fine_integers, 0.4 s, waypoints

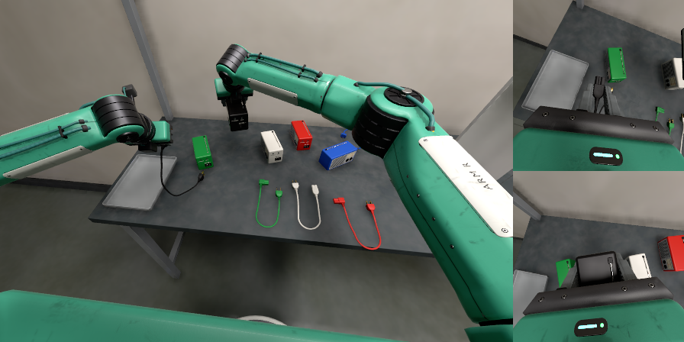R 791 160 238, 58 17 -80, 31 -95 2, 60. L 581 337 212, 61 11 -79, 18 -98 1, 21. Camera 135 11 610, 67 7 -74, 11 -99 0
79102,15970,23791,-28651,-4665,-9675,5980,58145,33741,21227,-29099,-2760,-10052,2070

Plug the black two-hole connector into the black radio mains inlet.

79363,14537,35965,-28512,-2629,-11776,4979,58863,31423,32638,-28952,-2479,-10608,0
